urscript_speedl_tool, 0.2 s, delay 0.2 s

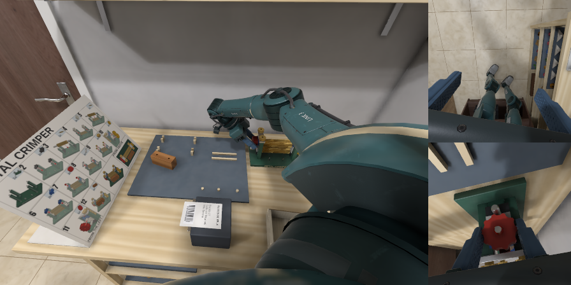R 159 515 598, 70 71 -5, 7 1 100, 48. L -466 296 -59, 0 100 0, 32 0 95, 110. Base. Head -42 41. Camera 595, 0 66 75, 100 0 0

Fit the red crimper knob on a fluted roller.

speedl(in_tool([0.000, 0.000, 0.000, 0.00, 0.00, 0.00]), a=5) # right
rq_move(119) # right
speedl(in_tool([0.000, 0.000, 0.000, 0.00, 0.00, 0.00]), a=5) # left
rq_move(0) # left
set_base([0.000, 0.000, 0.00])
set_head([0.00, 0.00])
